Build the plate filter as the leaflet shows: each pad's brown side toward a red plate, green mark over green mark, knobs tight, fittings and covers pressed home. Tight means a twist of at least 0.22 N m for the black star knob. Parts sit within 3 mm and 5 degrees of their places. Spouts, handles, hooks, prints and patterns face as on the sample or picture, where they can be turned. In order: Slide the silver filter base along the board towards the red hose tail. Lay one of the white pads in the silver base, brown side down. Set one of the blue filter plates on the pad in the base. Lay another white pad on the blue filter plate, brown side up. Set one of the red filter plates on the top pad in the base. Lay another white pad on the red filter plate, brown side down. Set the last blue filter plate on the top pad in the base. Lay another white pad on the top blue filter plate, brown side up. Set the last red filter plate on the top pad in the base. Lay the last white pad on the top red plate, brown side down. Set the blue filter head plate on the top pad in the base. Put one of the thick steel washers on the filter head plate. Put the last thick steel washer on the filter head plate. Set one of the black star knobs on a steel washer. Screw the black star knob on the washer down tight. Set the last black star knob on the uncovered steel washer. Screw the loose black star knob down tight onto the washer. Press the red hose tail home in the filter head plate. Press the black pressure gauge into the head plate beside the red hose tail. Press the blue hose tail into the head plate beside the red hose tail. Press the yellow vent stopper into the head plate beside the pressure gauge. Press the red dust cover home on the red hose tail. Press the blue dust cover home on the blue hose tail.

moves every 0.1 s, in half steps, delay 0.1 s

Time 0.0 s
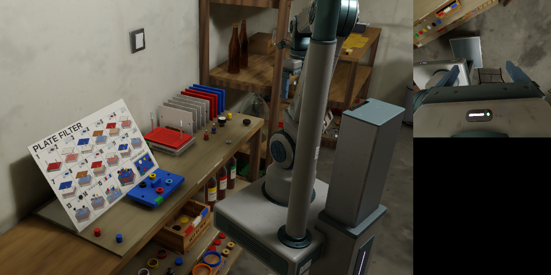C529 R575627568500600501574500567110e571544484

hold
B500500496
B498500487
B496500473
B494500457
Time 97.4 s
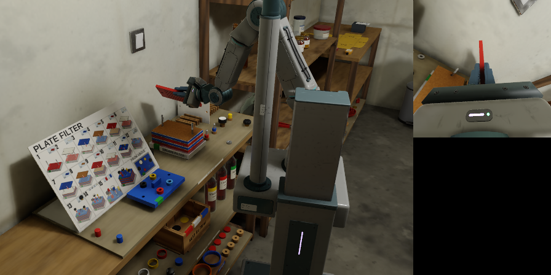C529 R463644609426519565530423556009e538555545

R481536451531516478500
R483540456531516478500
R484544462529516477500
R488548468527518477500
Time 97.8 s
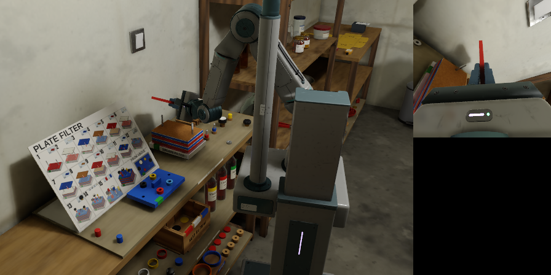C529 R459652600437514576522409535009e524563538

R488548476525516478500e431552457
R493546481521514479500
R495534488515510485500
R498522493509508490500
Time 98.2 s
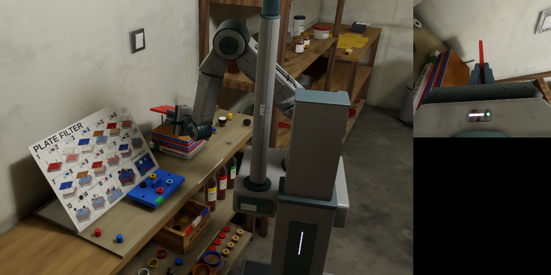C529 R457661596447511584512403520009e513572531

R499510498505504495500
hold
hold
R502498501
hold
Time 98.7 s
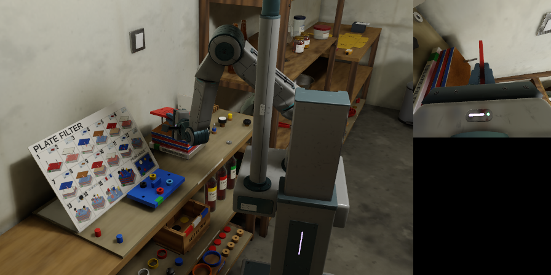C529 R457663595448510585510402518009e511574530

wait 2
R500506500502500501500
R499514502
R499522502
R499524502
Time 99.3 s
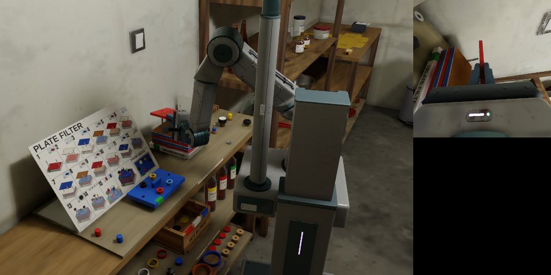C529 R457664596448510585510402517009e510575530

R500524500
R500526500
R500530500
R502536501
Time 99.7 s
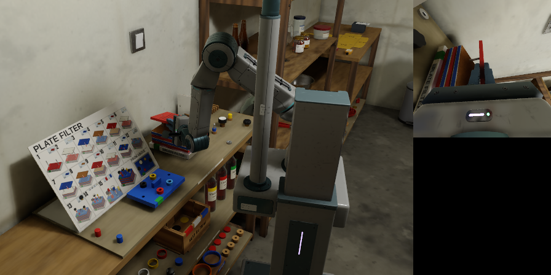C529 R457671596448510585510402517009e505581530

R502532501
R502524499
R500512500
R500504500500500500510
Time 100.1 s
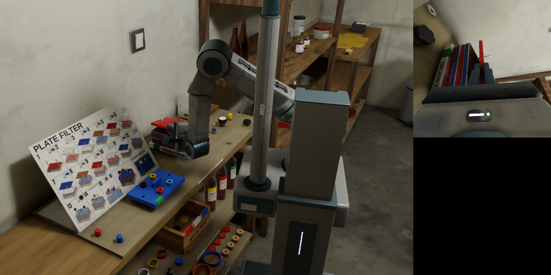C529 R457676596448510585510402517009e502585531

R500500500500500500509
hold
hold
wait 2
R499496487
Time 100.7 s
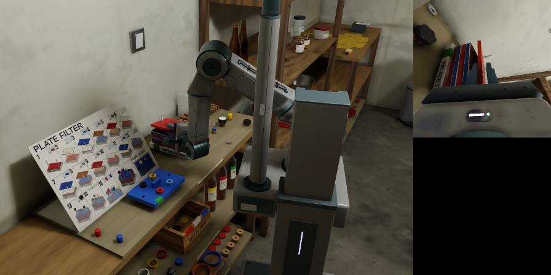C529 R457676596448510585510402517019e502585531

R501494473
R502490457
R503488453499498502500
R508482465495496505500
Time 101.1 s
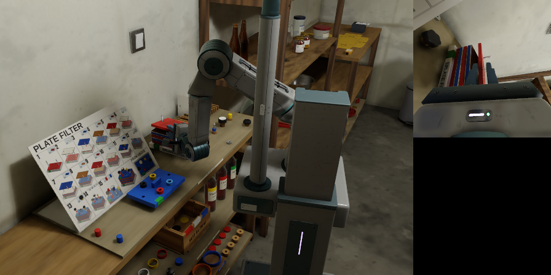C529 R457674589448510585511402518018e503583527

R516474486491496508500
R527460508484494514500
R534452520477490521500
R536452533473488523500
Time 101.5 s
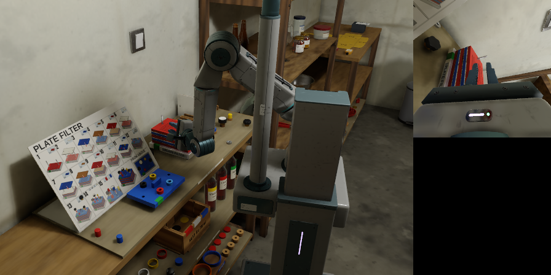C529 R462667588443513581518406528018e511574530

R534458547470488525500
R530466563468488524500
R528470570466490524500
R528474579467490522500
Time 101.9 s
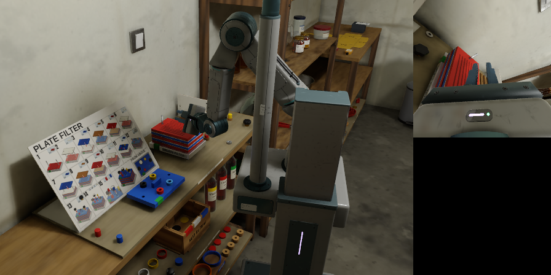C529 R468660600434520573530418549018e523564542

R526478584465492521500
R526482593465492519500
R524486598463494519500
R523492602462494518500
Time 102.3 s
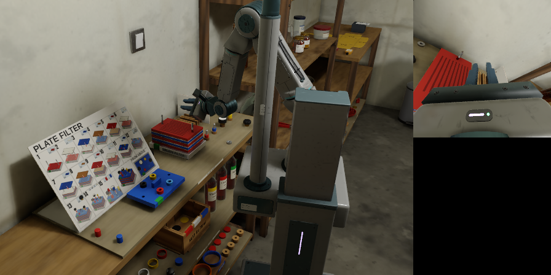C529 R473656618428527564537437568018e535559555

R519494607462496516500
R518500611463498514500
R518504611463500512500e531516565
R518510613462502510500
